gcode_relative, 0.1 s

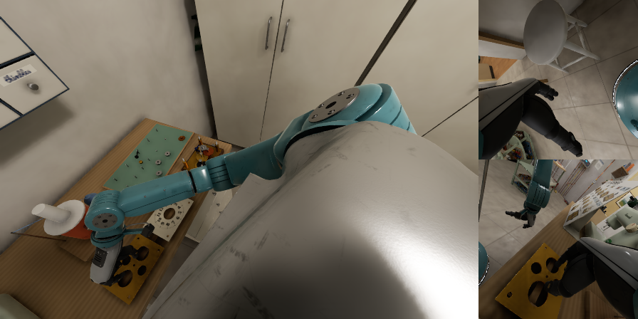R 373 119 809, 0 0 -100, -17 99 0, 23, tips 15 21 125, 15 73 126, 7 44 74. L 103 306 611, -63 -10 -77, -52 -68 51, 96, tips 15 12 123, 21 -106 124, 4 -106 125. Base. Camera 104 -59 1362, 31 -46 -83, -83 -56 0

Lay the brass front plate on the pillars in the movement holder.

T1 G91 G1 X0.3 Y0.4 Z-6.4 A0.0 B0.0 C0.0 S22.8
